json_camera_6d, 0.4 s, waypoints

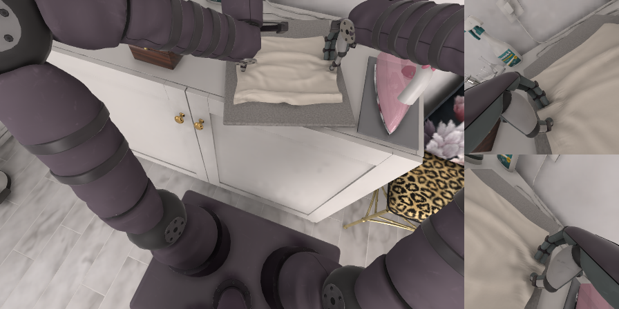R 295 -282 671, 0 45 89, -1 -89 45, 27, tips 14 18 140, 24 60 140, 6 60 140, -9 32 70, -22 32 62. L 33 -277 671, 0 45 89, 1 89 -45, 26, tips 14 -19 139, 24 -60 140, 6 -60 140, -9 -32 70, -22 -32 63. Camera 1357, 0 -46 -89
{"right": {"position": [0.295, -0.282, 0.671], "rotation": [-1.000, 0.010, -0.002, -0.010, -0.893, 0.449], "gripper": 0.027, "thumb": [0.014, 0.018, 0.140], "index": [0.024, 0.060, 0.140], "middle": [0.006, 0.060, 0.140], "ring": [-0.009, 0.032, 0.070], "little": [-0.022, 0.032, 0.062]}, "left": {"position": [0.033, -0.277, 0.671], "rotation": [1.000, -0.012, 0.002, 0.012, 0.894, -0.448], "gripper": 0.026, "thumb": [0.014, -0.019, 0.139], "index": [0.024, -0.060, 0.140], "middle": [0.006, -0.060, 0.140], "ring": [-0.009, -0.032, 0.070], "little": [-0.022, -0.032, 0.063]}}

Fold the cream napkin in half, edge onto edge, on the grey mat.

{"right": {"position": [0.295, -0.281, 0.678], "rotation": [-1.000, 0.009, -0.002, -0.009, -0.894, 0.448], "gripper": 0.000, "thumb": [0.017, 0.044, 0.134], "index": [0.022, 0.049, 0.137], "middle": [0.006, 0.050, 0.136], "ring": [-0.009, 0.033, 0.064], "little": [-0.022, 0.033, 0.057]}, "left": {"position": [0.032, -0.276, 0.675], "rotation": [1.000, -0.006, 0.002, 0.006, 0.894, -0.448], "gripper": 0.000, "thumb": [0.017, -0.044, 0.134], "index": [0.022, -0.048, 0.137], "middle": [0.006, -0.049, 0.136], "ring": [-0.009, -0.033, 0.064], "little": [-0.022, -0.033, 0.057]}}
